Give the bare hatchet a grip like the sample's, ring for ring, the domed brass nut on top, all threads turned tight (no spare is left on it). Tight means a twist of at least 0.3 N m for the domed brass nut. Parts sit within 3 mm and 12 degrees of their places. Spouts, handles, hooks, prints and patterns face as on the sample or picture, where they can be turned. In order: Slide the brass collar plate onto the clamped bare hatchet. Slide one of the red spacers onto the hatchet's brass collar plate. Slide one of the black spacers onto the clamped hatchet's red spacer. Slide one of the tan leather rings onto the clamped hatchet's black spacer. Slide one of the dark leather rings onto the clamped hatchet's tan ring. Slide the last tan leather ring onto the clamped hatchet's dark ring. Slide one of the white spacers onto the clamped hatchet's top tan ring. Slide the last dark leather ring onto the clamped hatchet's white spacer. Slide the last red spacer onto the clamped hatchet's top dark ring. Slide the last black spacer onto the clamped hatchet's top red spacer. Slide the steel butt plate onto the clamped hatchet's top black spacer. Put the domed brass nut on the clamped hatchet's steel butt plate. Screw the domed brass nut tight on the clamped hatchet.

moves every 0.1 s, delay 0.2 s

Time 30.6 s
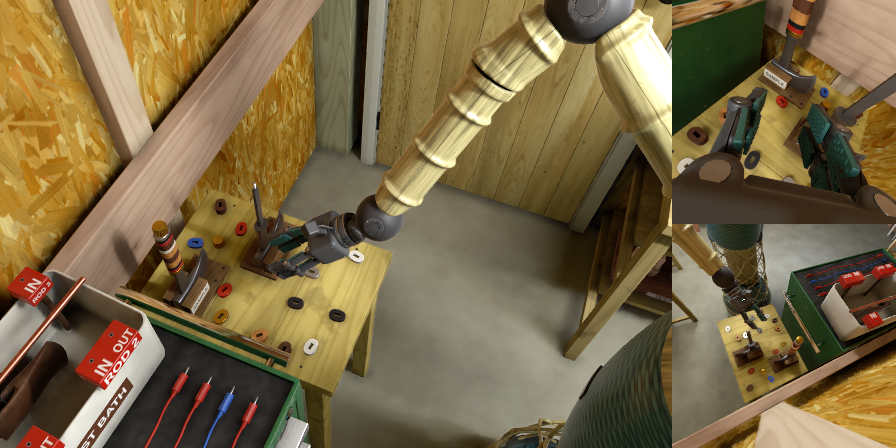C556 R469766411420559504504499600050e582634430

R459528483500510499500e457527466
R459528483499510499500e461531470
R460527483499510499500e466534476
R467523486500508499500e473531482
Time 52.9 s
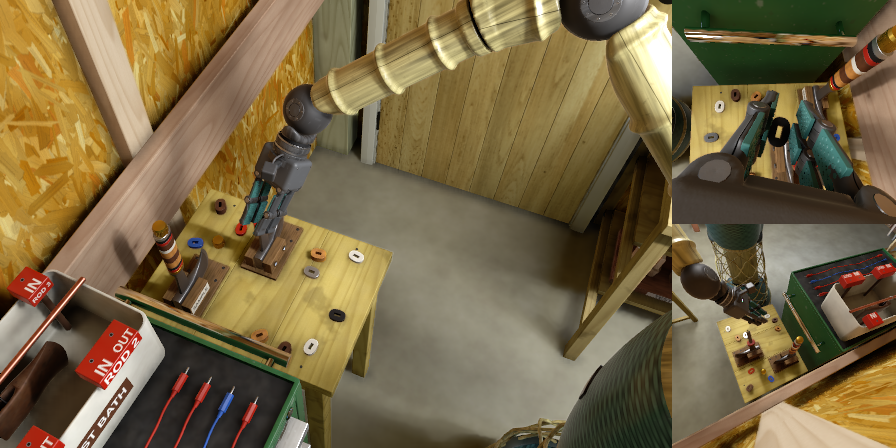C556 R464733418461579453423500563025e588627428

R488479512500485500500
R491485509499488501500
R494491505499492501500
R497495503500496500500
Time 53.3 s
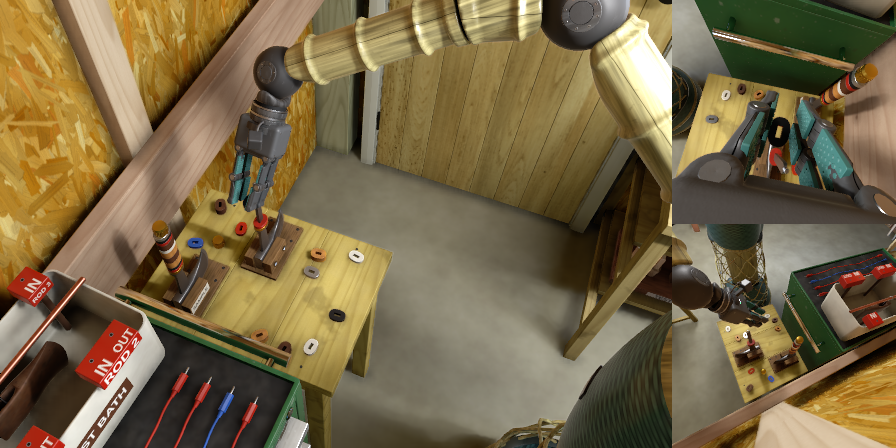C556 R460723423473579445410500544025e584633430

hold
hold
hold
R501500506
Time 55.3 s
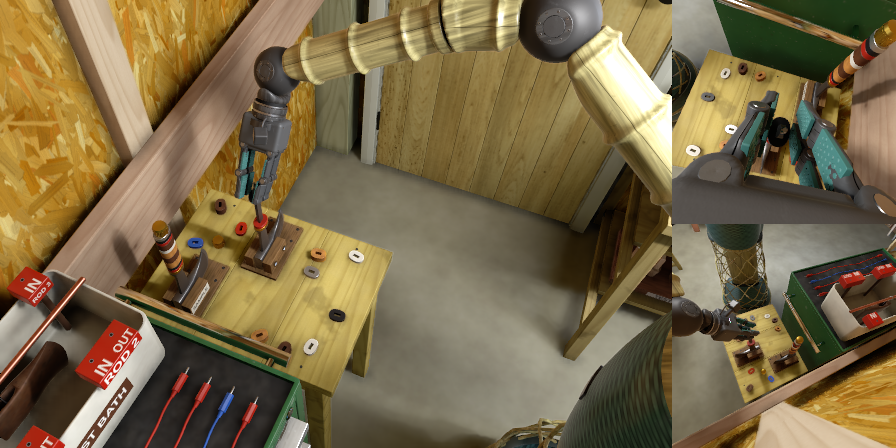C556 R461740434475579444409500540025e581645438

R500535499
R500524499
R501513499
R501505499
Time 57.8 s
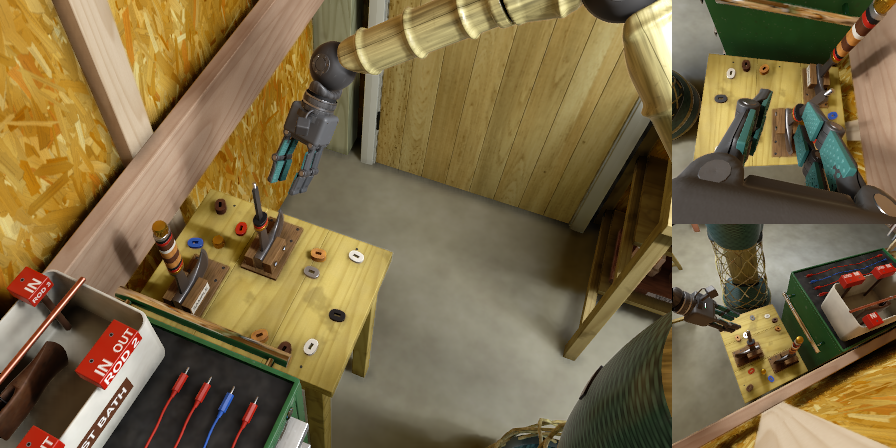C556 R478735434460578452423500564039e601626439

R490527458500511500500
R489530461500510500500
R488533464500510500500
R487535466500510500500
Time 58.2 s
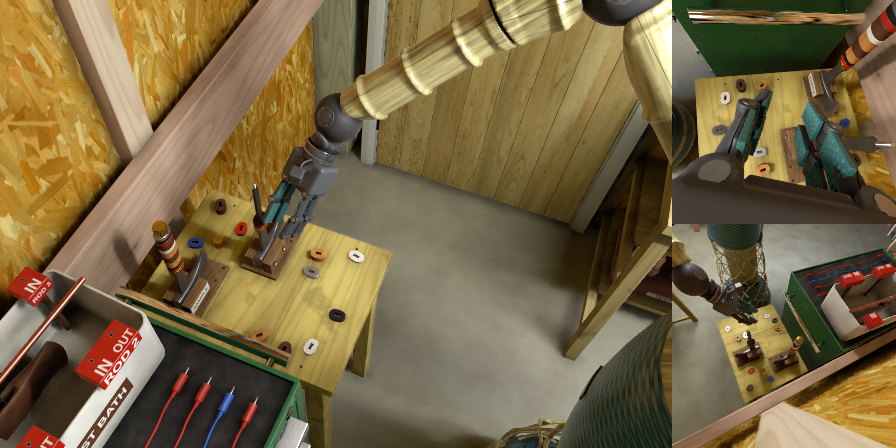C556 R474746416453578460435500576039e594625433

R486536468500509500500
R486538470500509501500
R486539471500509501500
R486539472500509500500
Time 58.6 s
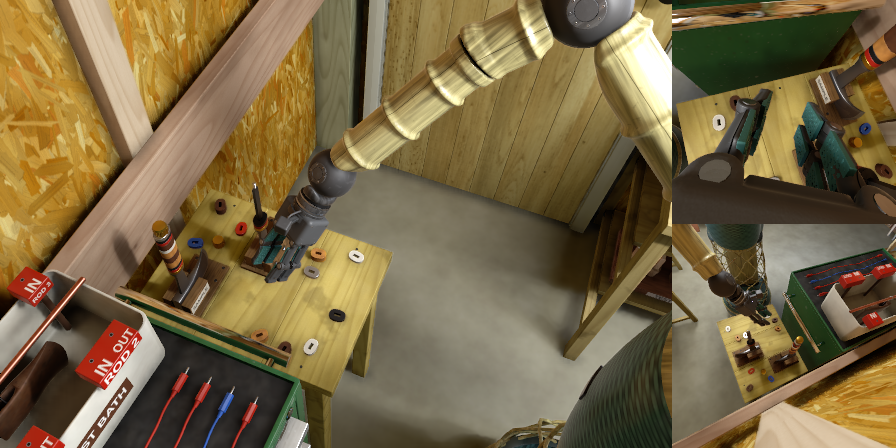C556 R468762402447578467447500585039e583633429

R486538473500509500500
R487538475500508501500
R489532480500507501500
R493523486500505501500
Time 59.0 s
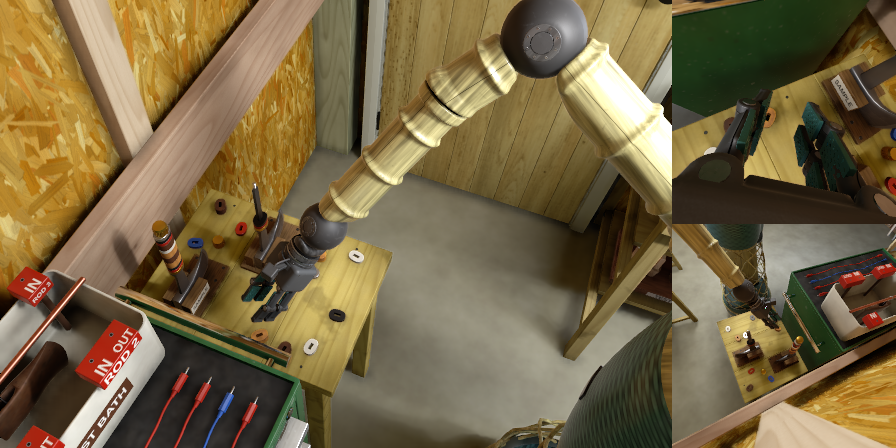C556 R461779390443578474459500591039e571645427

R496512491500503500500
R498504496
hold
hold
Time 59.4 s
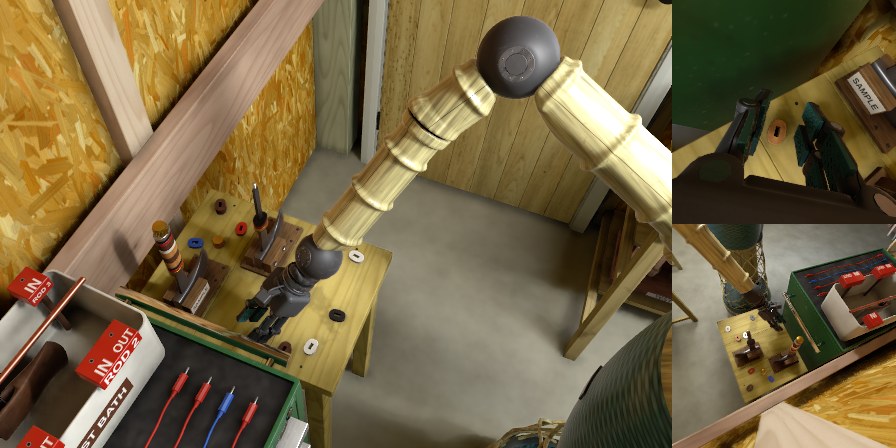C556 R459786386442578477464500593039e567651426

R500508500
R500515500
R500519501
R500518501
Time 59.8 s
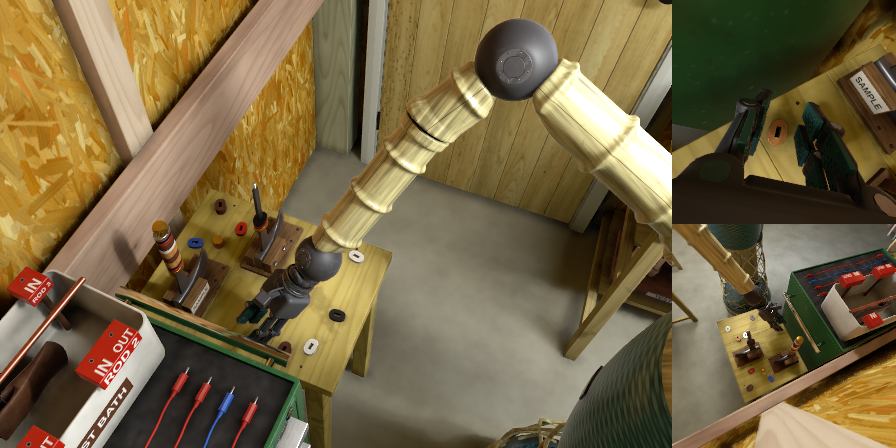C556 R459790386442578477463500593039e566654427

R501512499
R500504499
R500500500
R500500500500500501482
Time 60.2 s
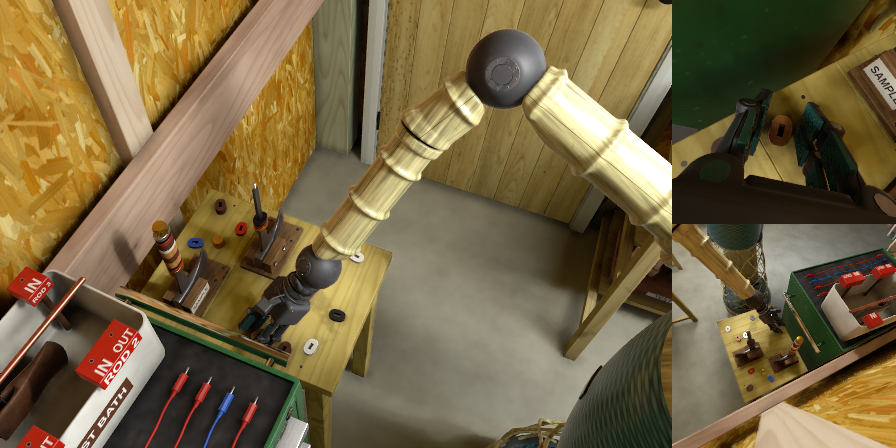C556 R459795386442578477463500593039e565659430

hold
R501500500500500500500
R500499500
hold
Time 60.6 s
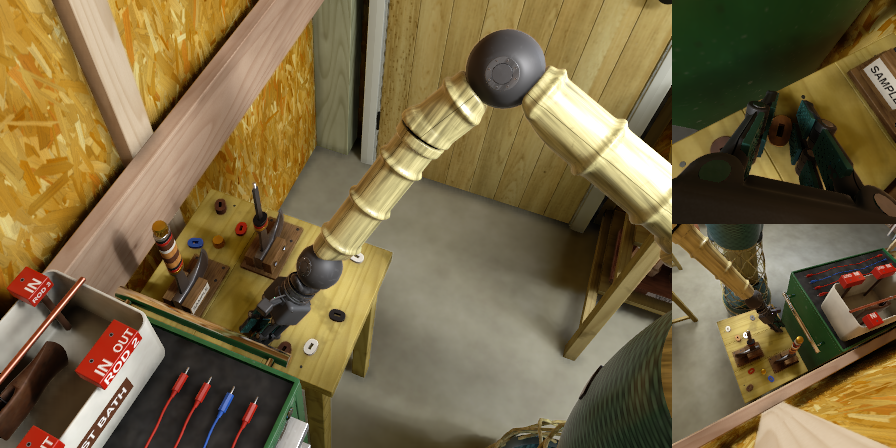C556 R459795386442578477463500593025e565660431

R500500500500500500494
hold
hold
hold
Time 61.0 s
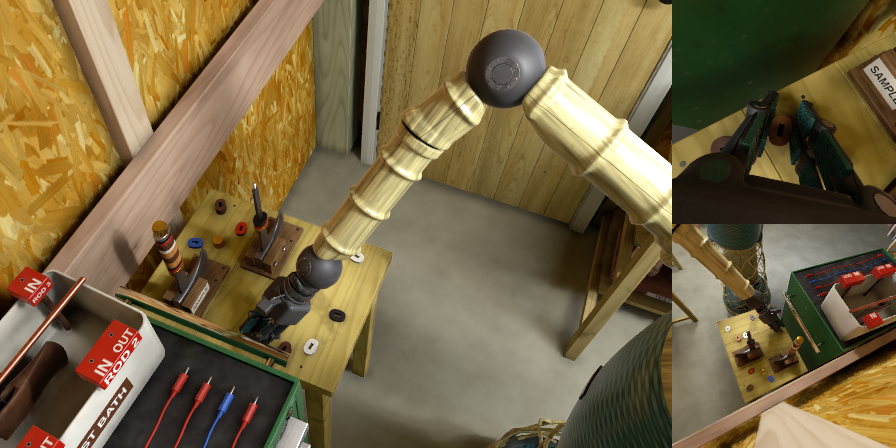C556 R459795386442578477463500593025e565660431

R500490502500499500500
R500478504500498500500
R500465510500495500500
R500457516500491500500
R499452521500488499500
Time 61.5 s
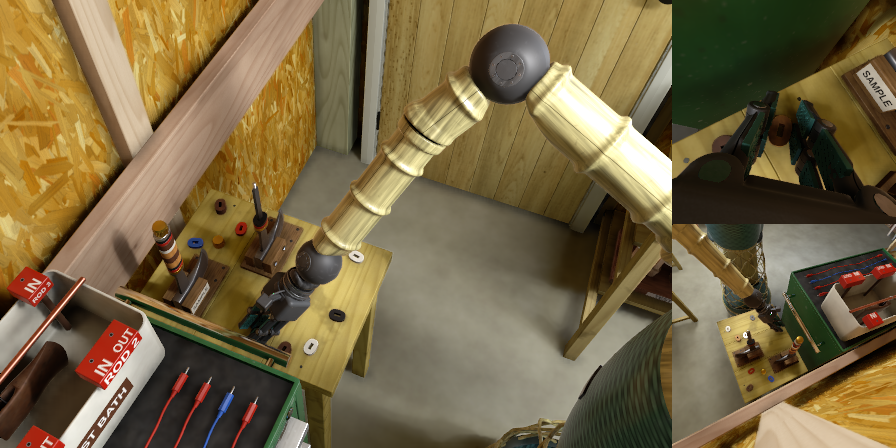C556 R459789387442578475461500592025e568652429

R499452523500487499500e518469495
R499452524500486500500e519476501
R500453527500486500500e519479503
R500453528500486500500
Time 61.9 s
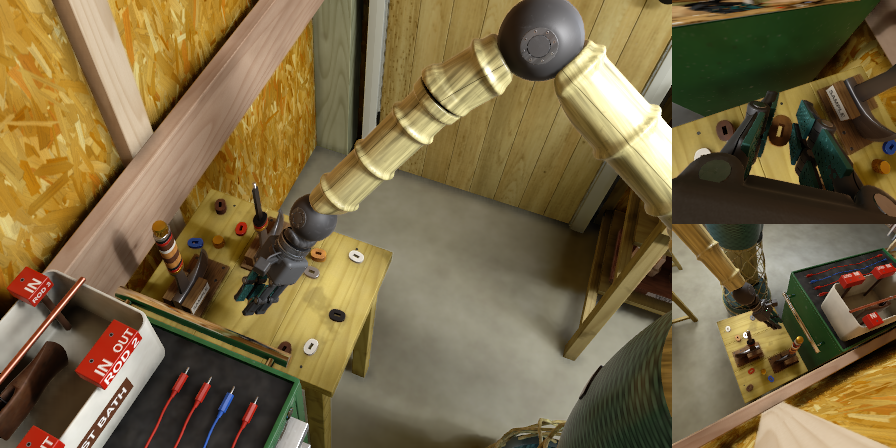C556 R459768397448578466445500584025e576638427

R501453527500485500500
R501454527500485500500
R502455529500486500500
R502456531500486499500
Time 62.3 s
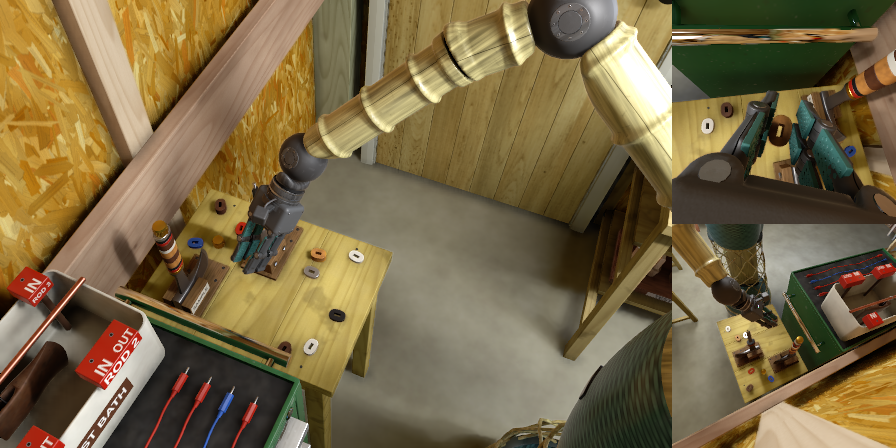C556 R460747408456578455428499570025e583632429

R502458532500486499500
R501465535499486500500
R500473536499486500500
R498486530500488500500
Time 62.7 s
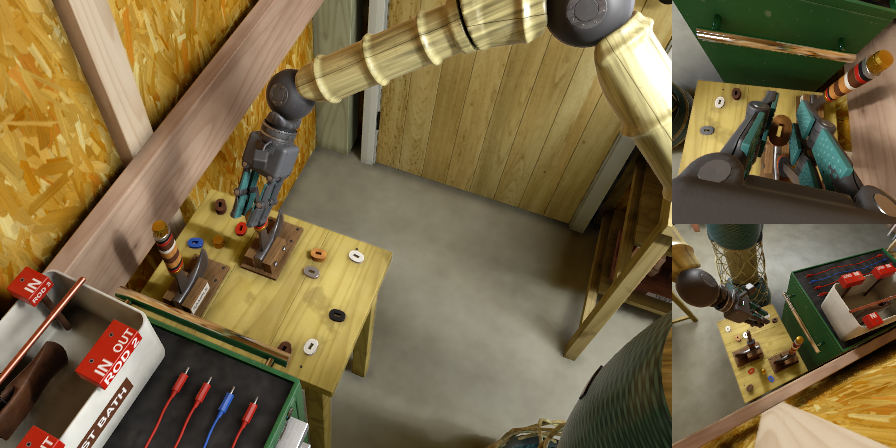C556 R462728422467578447415500553025e587631432

R497495521500491500500
R498500510
hold
hold
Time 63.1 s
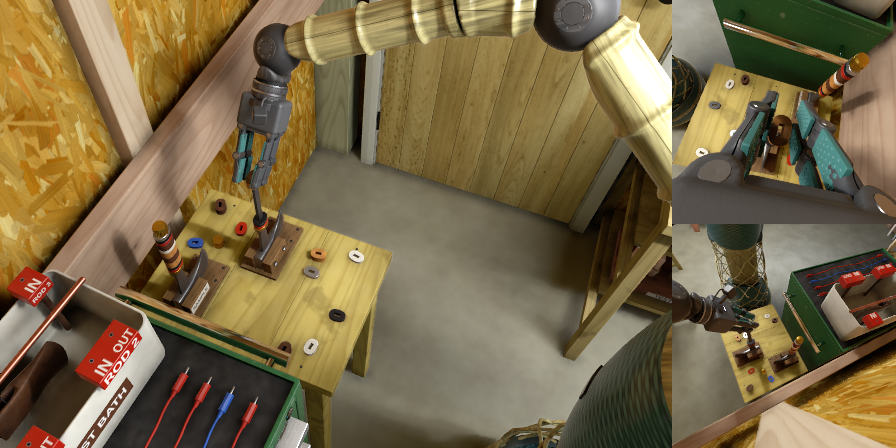C556 R461722434476578442408500539025e584638436

hold
R499500499
hold
R499500499
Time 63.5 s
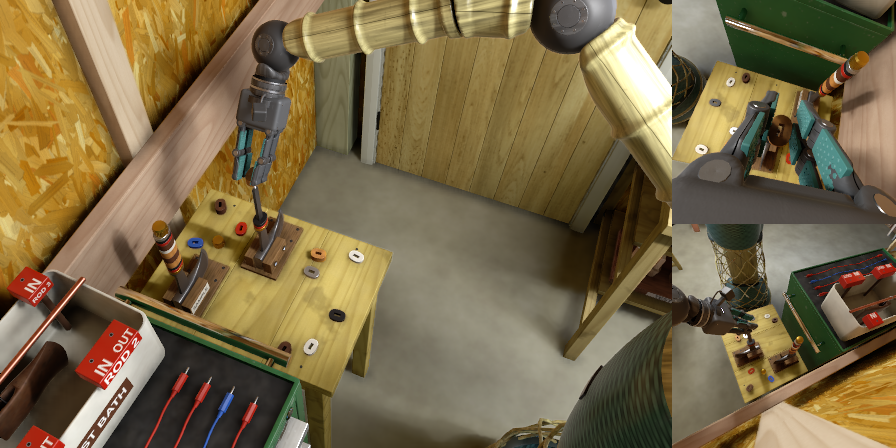C556 R461722434476578442408500539025e584638436

hold
hold
hold
R500502499
R500504499500501500500
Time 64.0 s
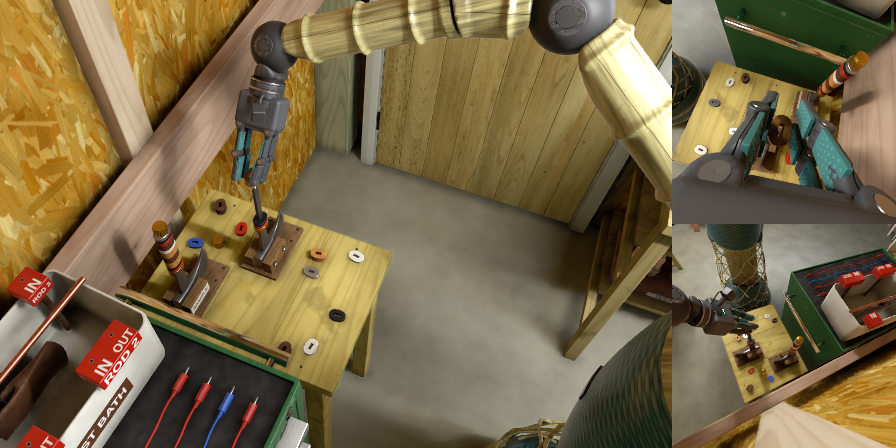C556 R461722434476578442408500539025e584638435

R500507499
R500507500
R500508500
R500509500
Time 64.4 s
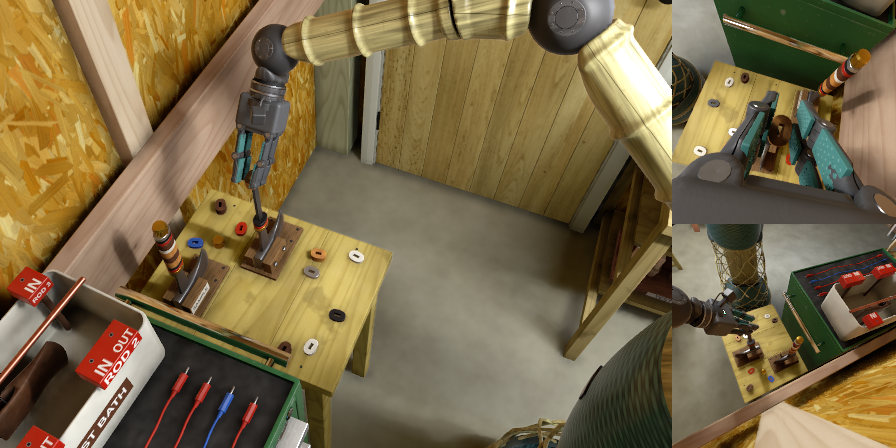C556 R461724434475578442408500539025e584639436

R500510500
R500511500
R500517499
R500526499
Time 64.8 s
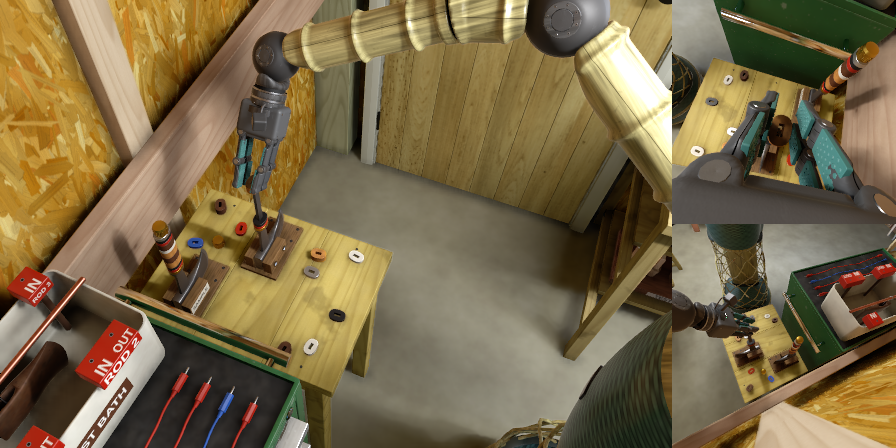C556 R461728434475578442408500539025e583640437

R500537499e495518509
R500542499e494521510
R500539498e494520508
R500531498
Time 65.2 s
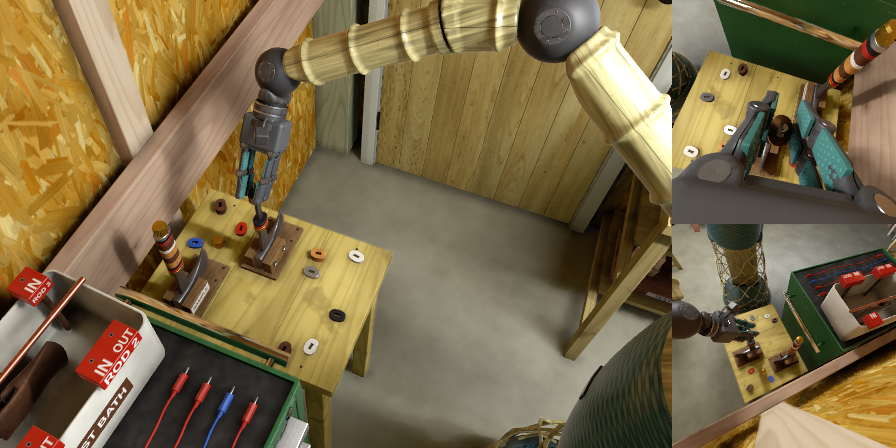C556 R461741434475578442408500540025e580648440

R500520498
R500510498
R500504498
hold
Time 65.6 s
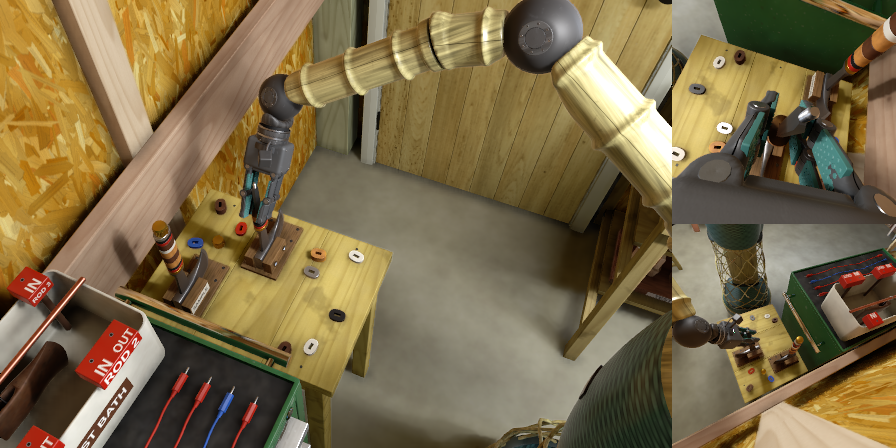C556 R461753434475578443408500540025e578653441

hold
R500501498500500500514
hold
hold
hold
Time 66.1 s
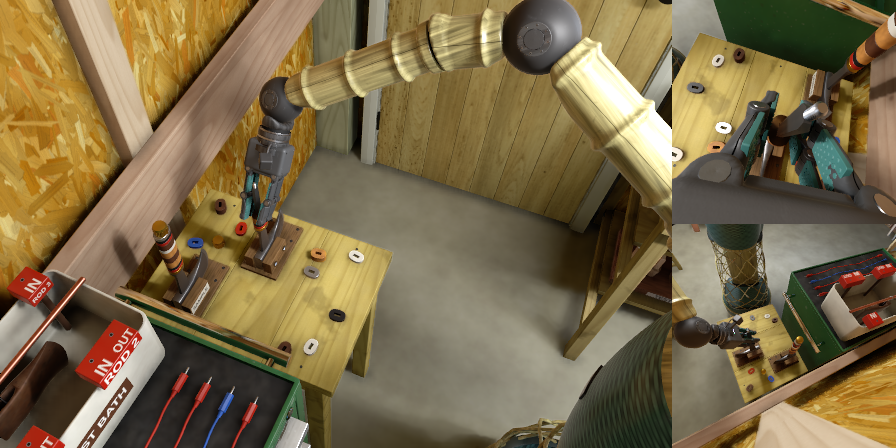C556 R461754434475578443408499540030e578653441

R502498505500501500500
R506499513500502500500
R510503522500506500500
R513507530500511500500
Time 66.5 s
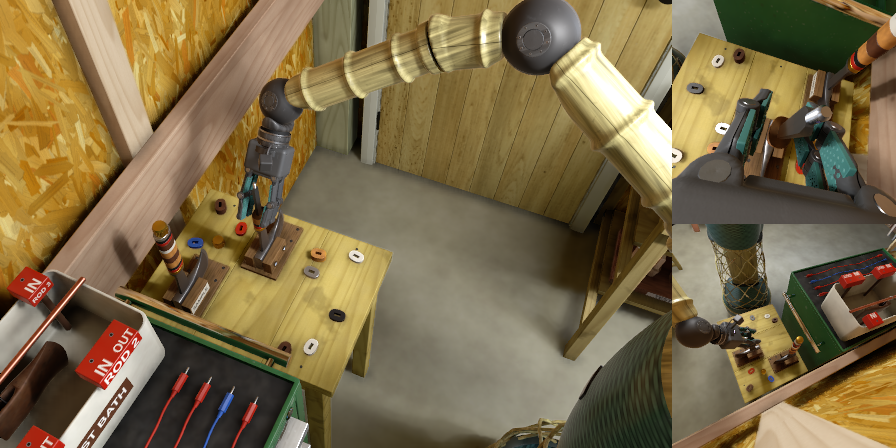C556 R462754435474578443409500541039e580653442

R511510532500514500500
R505511530500516500500
R498514526500518500511
R492515523500518500500
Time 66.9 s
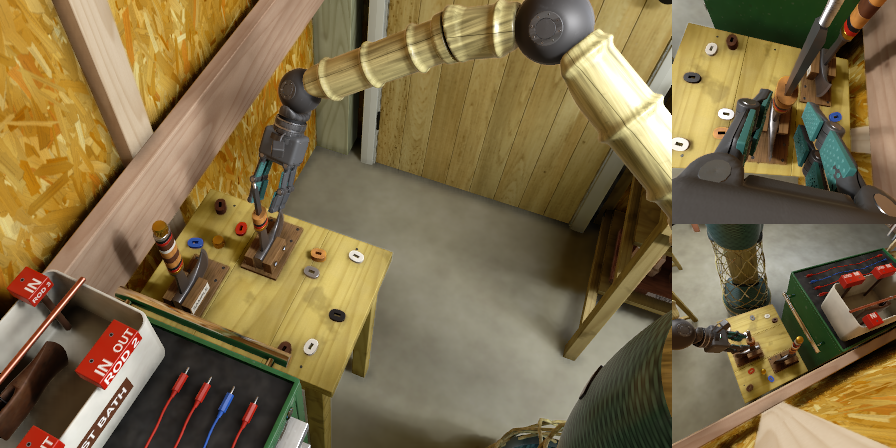C556 R466757448465578448417500556039e586652448

R487516520500518500500
R483518517500518500500
R478518515500518500500
R475518513501518500500
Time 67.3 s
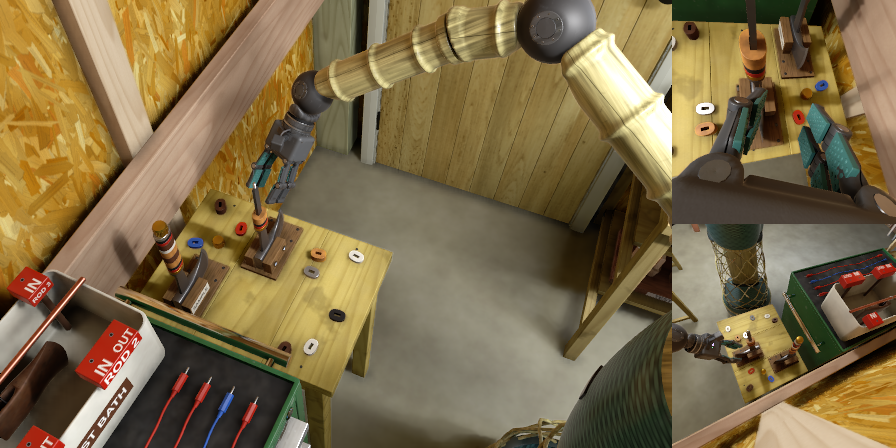C556 R462764458452577459435501576050e584655448

R472519511501518500500
R469519510501518501500
R467520509501518501500
R466521509501518501500
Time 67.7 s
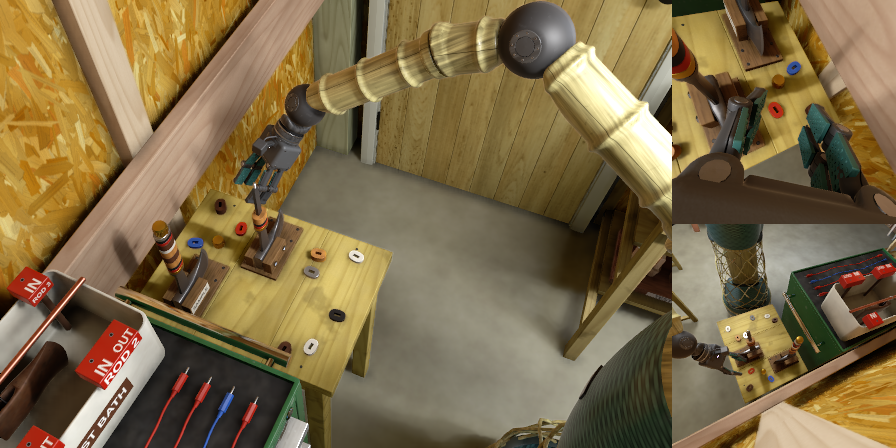C556 R451772464443578473458501591050e575662444

R466520508500518500500
R468519508500518500500
R474516507501515501500
R483511505501510501500
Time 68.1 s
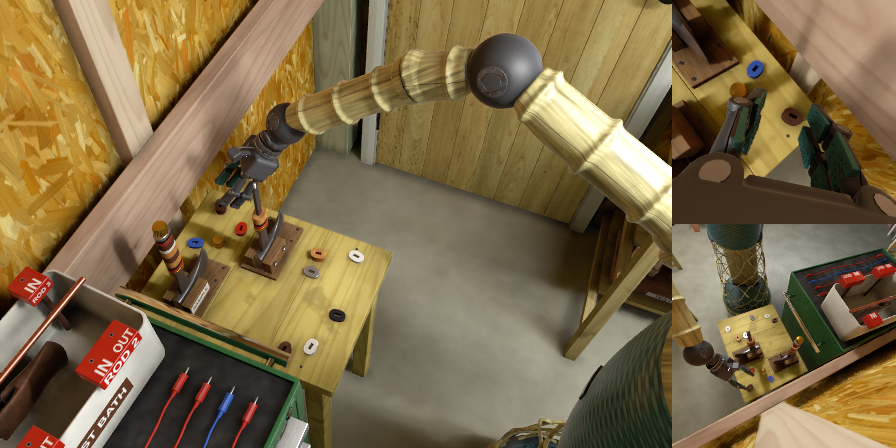C556 R437781469438578488483502599050e563672434

R490505503501506501500
R496502501501503500500
hold
hold
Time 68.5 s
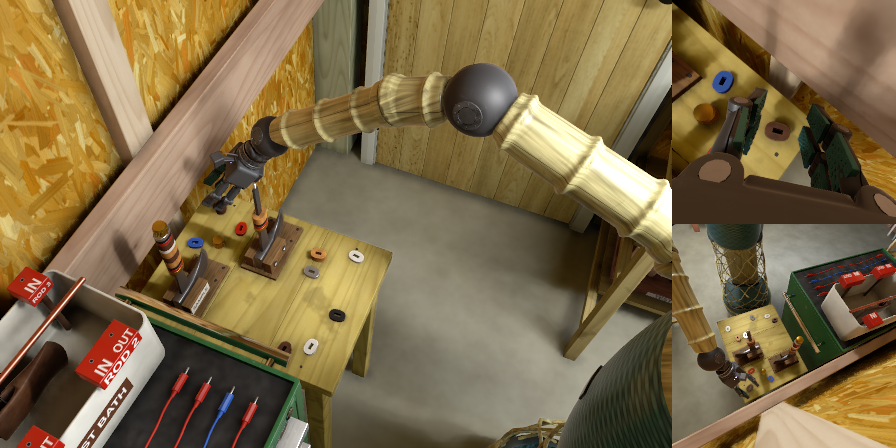C556 R430786471437577497496501600050e558676430

hold
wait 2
R500499500
hold
hold
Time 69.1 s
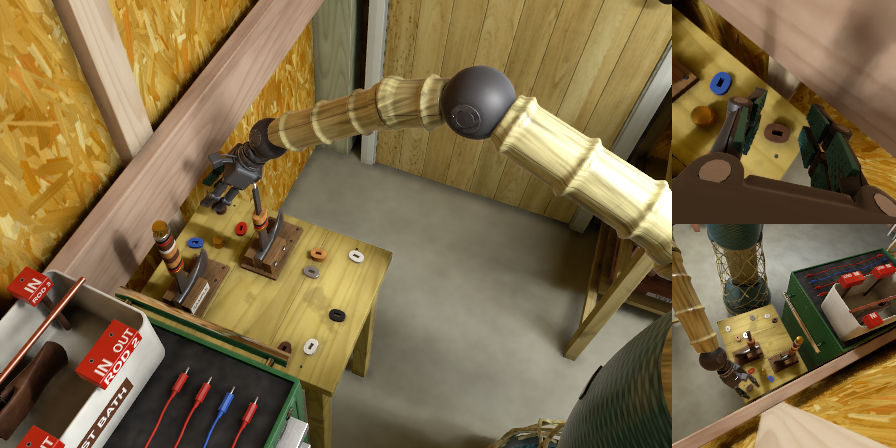C556 R430786471437577498497501600050e558676429

R501500500
hold
R500501500
R500507500
R500515499
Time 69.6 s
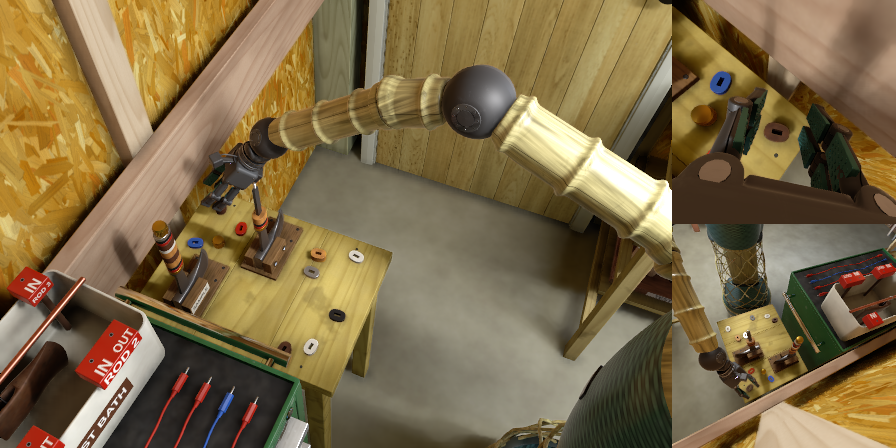C556 R430786471437577498497501600050e558676430

R500519500
R500518500
R501512499
hold
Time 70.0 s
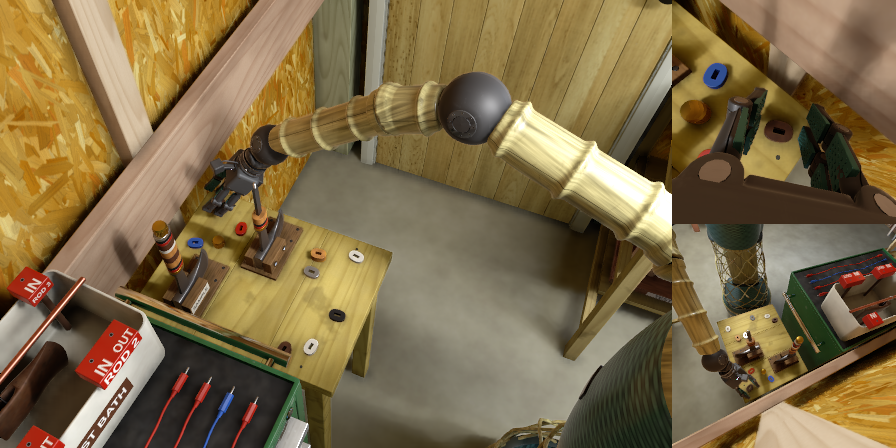C556 R430793471437578498497501600050e557682431

R500499500
R500500500500500500481
hold
hold
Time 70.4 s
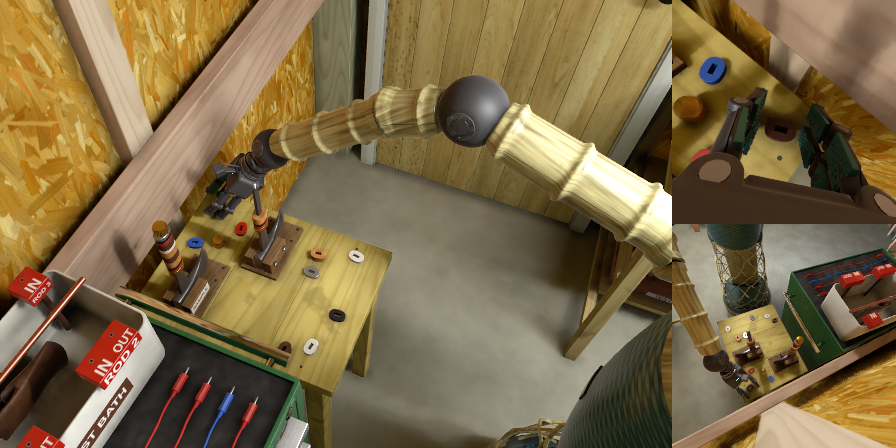C556 R430794471437577498497500600048e557682431

hold
hold
R500499500500500500495
hold
hold
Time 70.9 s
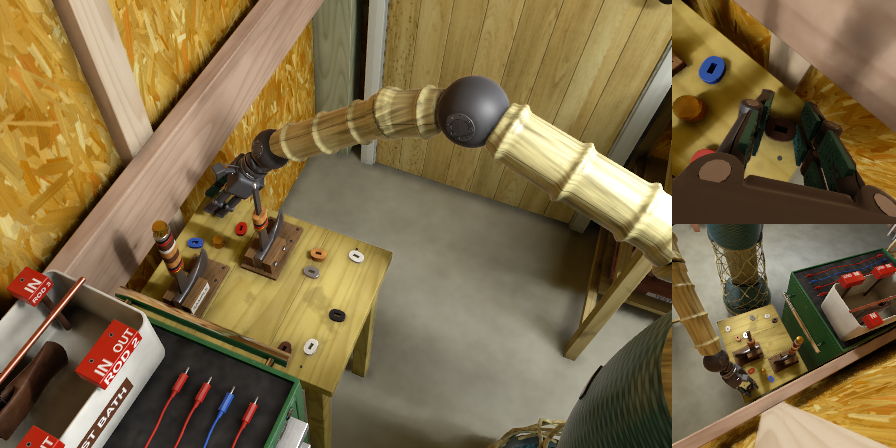C556 R430794471437577498497501600034e557682431

hold
R500500499e503502506
Re507503511
Re509503512
Re508504512
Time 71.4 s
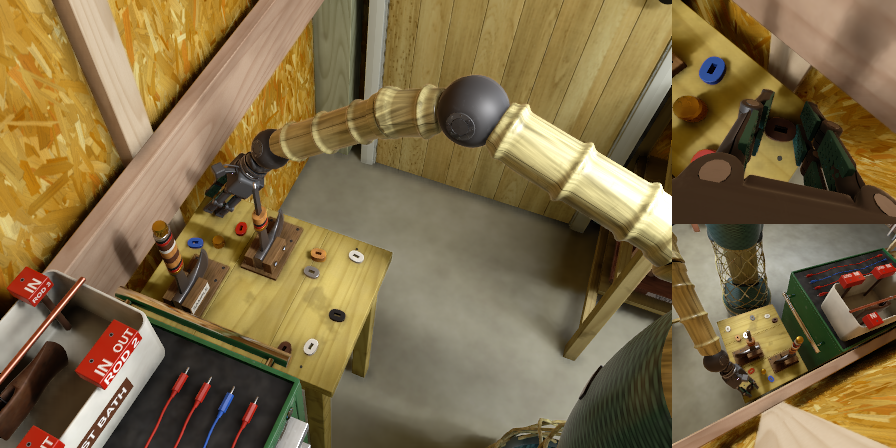C556 R430794471437578498497500600034e558683433

Re508505512
R499499499500500501500e507505511
Re509505512
hold
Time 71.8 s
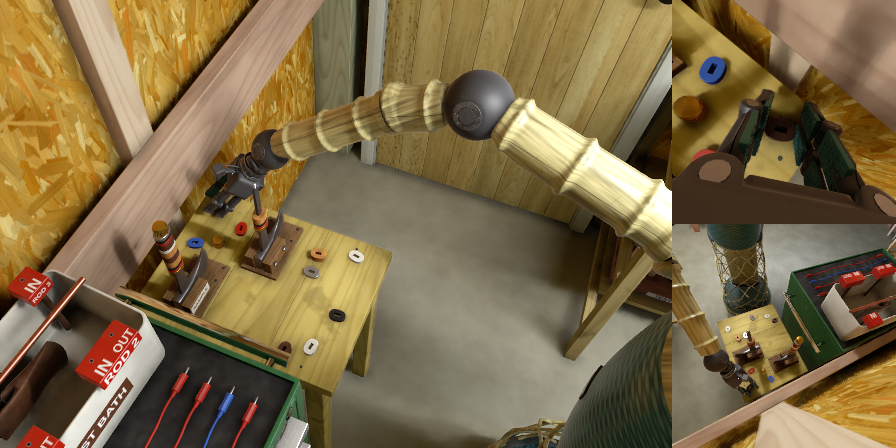C556 R431795471437578498497500600034e562685438

R500499499e507505510
R502492499
R506482498500501500500
R513469494500502500500
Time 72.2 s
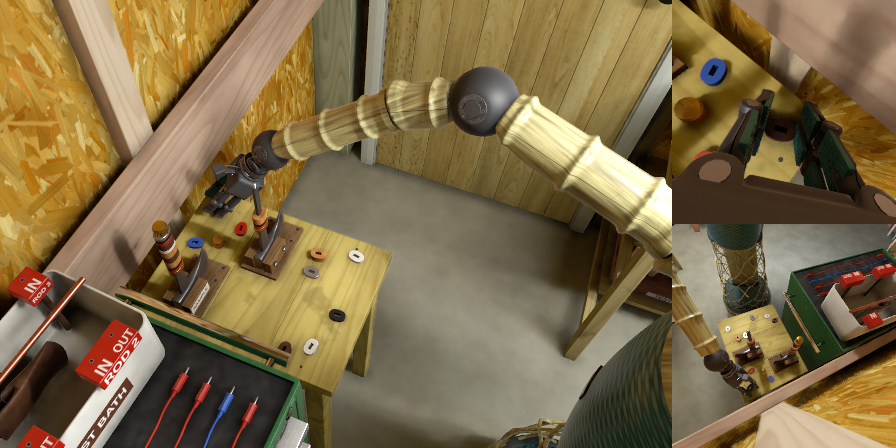C556 R431794471437577498497500600034e565685442

R520459492500504500500
R524454491500505499500
R525453489499505499500
R524452488499505499500
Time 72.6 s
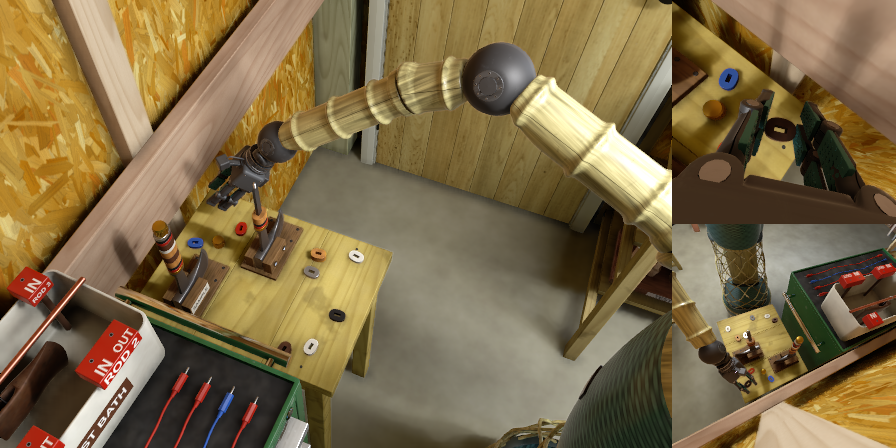C556 R437780468436577501502500600034e570665439

R524451488500506499500
R523451486500507499500e516446473
R521451485500507499500e515449468
R518451484500507499500e511451460
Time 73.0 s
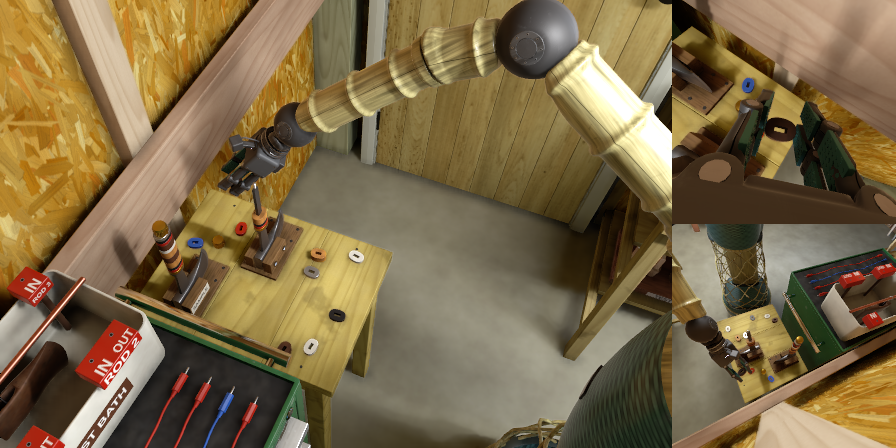C556 R448759463436577506511501599034e577640431

R516451482500508499500
R513452477500509499500
R511454474500509499500
R509461469500510499500
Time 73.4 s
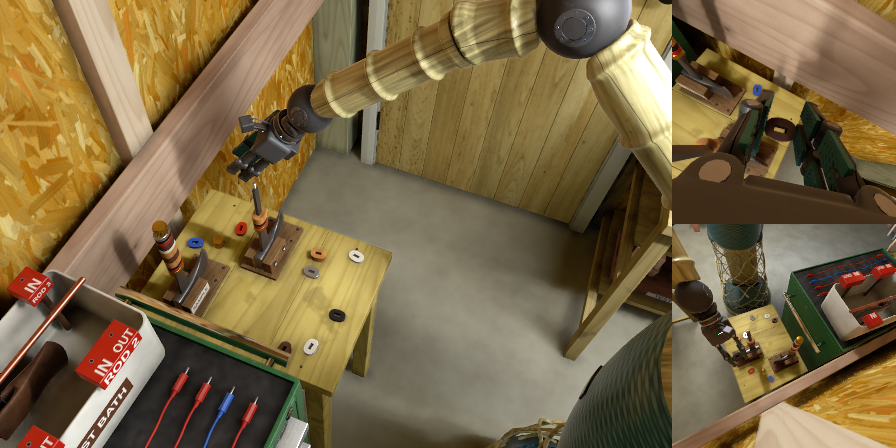C556 R455738455438577513522501598034e582620412

R507471464500510499500
R507484467500508500500
R506494475500505500500e500490467
R504500487e501496485
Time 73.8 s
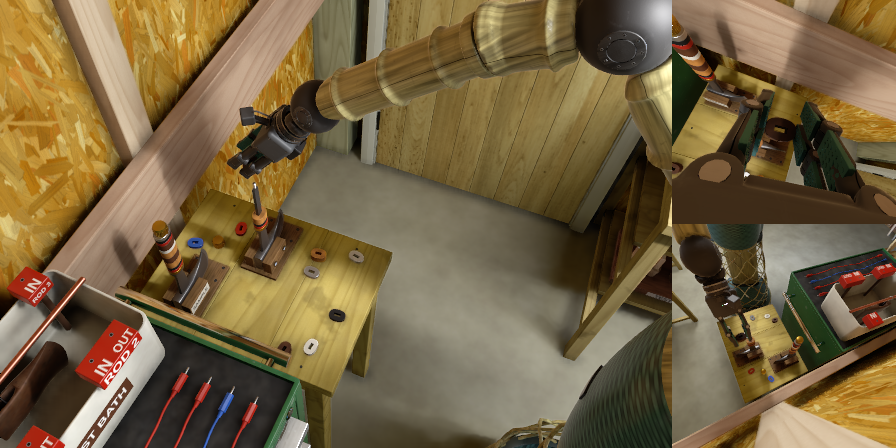C556 R459723441441577522535501594034e582608386

Re500499496
R500500499
hold
hold
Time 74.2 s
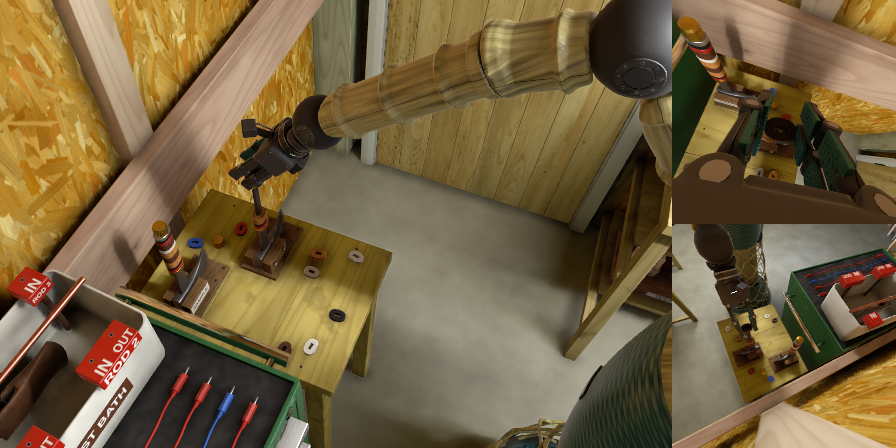C556 R460722436441577523538501592034e582607382

Re501500502
Re502500504
hold
R500500500
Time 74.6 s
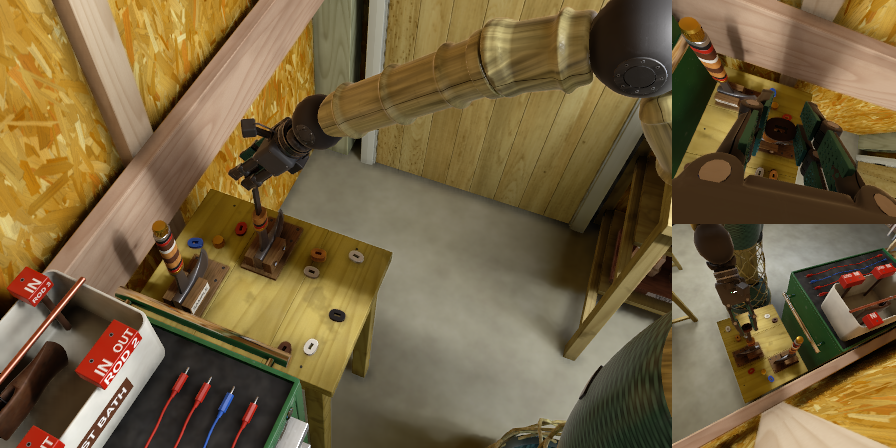C556 R460722436441578523538501592034e583607382

R500502500500501500500
R500505500
R500507500
R500508500
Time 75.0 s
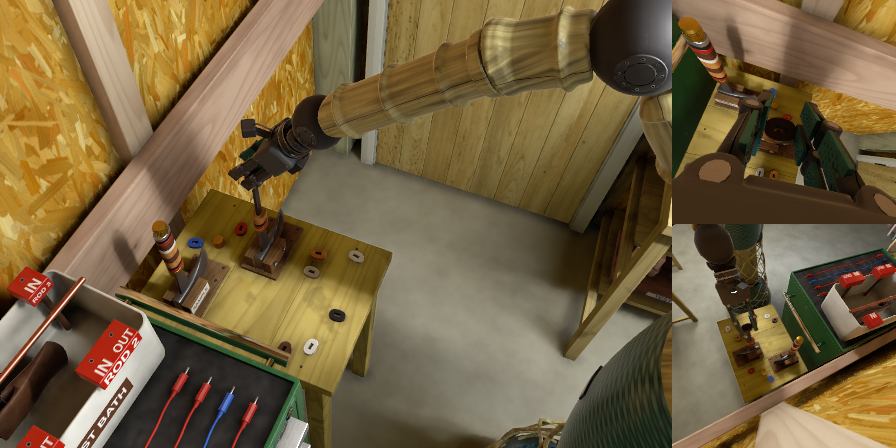C556 R460723436441578524539501592034e582608382

R500509500
R500510499
R500510499
R501511499
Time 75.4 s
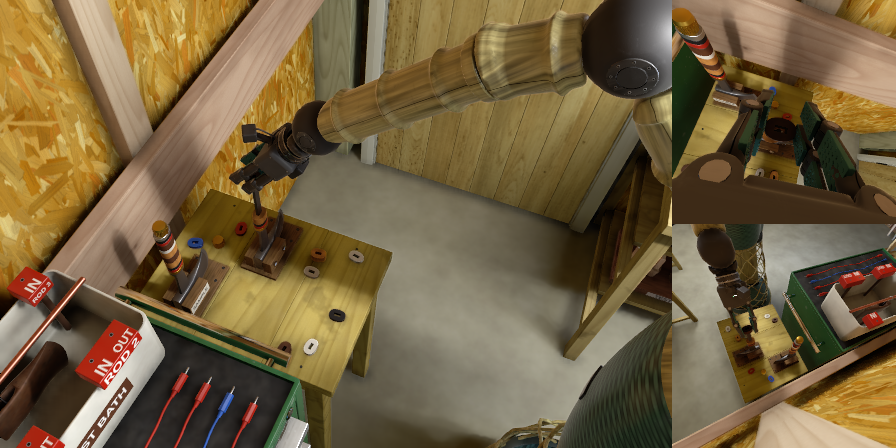C556 R460727436441578524539501592034e580609383

R501516500
R500523499
R500532499
R500534499
